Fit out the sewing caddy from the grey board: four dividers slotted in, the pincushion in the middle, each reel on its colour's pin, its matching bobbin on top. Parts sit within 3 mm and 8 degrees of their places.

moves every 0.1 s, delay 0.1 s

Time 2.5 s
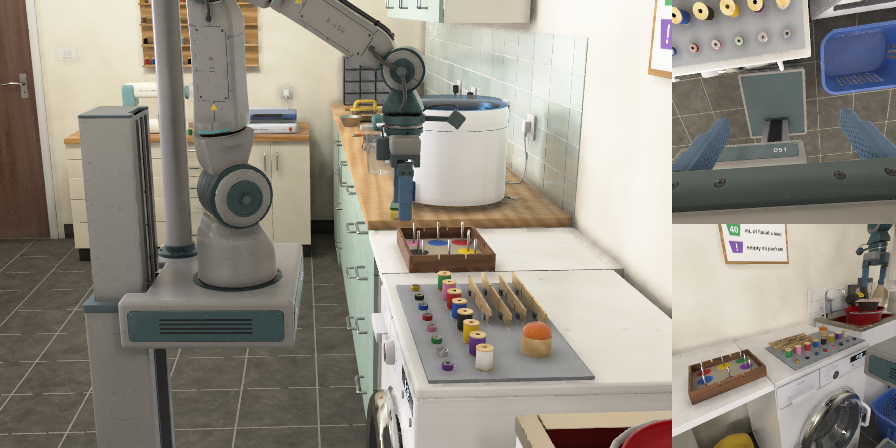C515 R530580570500600499499499400110e452482586

hold
B500500502
B498500507
B497500516
B495500525
B494500533
B492500540
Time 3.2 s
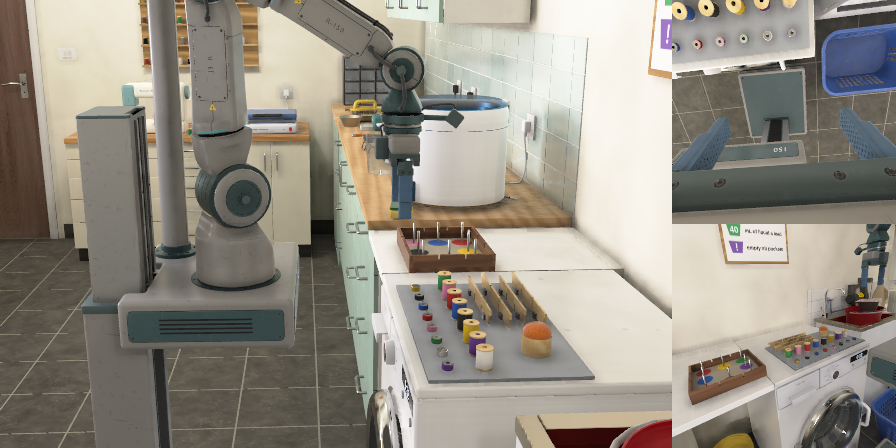C515 R529580573500600499502499400110e451482586

R500500501 B490500547
B489499554
B488499560
B486499565
B485499569
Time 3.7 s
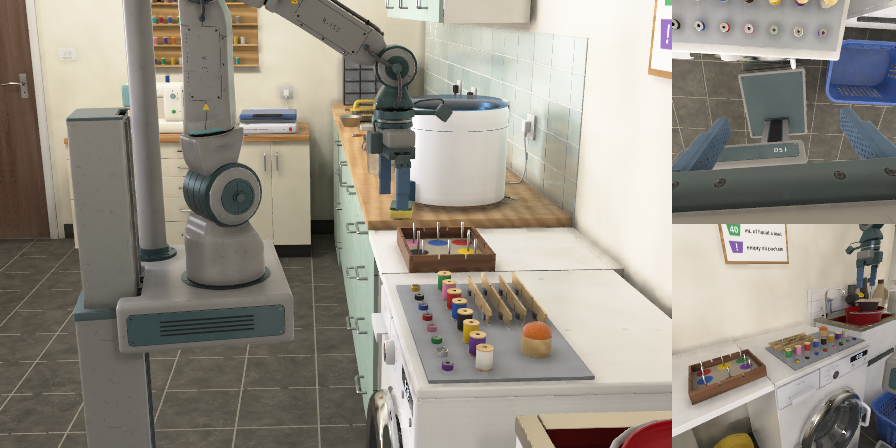C515 R527580589501600499520499402110e447482588

B484499575
B484499580
R500500500 B483499583
B483499585
B482498587
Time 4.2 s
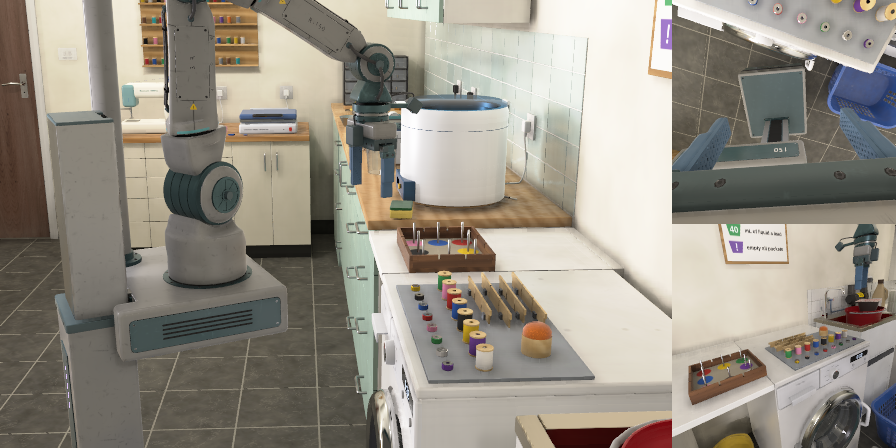C515 R517580611501600500545499411110e440482589

B482498589
B481498589
B482498588
R500500500 B482498587
B483498585
